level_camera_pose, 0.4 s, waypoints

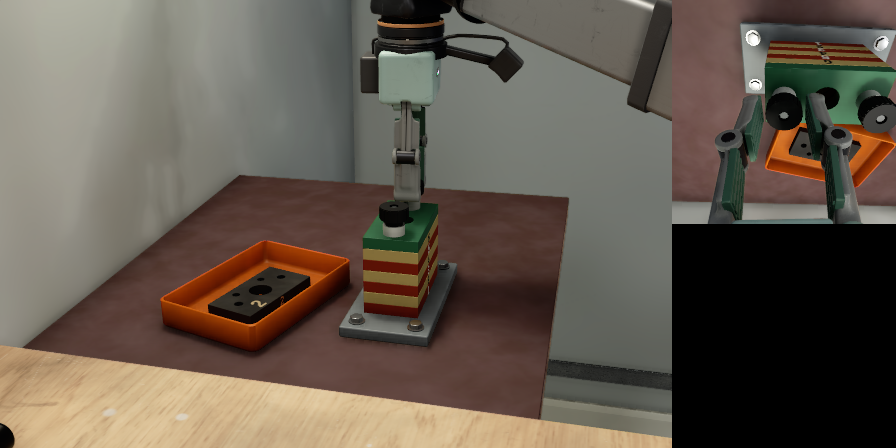R 67 278 831, 0 100 0, -21 0 -98, 33. Base. Camera 399, -1 36 93, 100 3 0
R517570458500600500479500402033 B500500500

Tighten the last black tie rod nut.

R517570458500600500576500435033
